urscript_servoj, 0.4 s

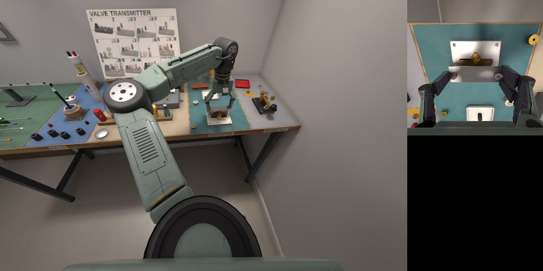R joints -37 104 84 89 -104 -96 -58, 765 -83 67, 0 0 -100, -9 100 0, 99. Torso joints 607. Base. Camera 233 -1 482, 64 -1 -76, -1 -100 0
servoj([-0.6516, 1.8153, 1.4664, 1.5519, -1.8203, -1.6752, -1.0131])
rq_move(45)
set_torso([0.607])
set_base([0.000, 0.000, 0.0000])

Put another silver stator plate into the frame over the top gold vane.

servoj([-0.6546, 1.8038, 1.4792, 1.5632, -1.8095, -1.6596, -1.0169])
rq_move(74)
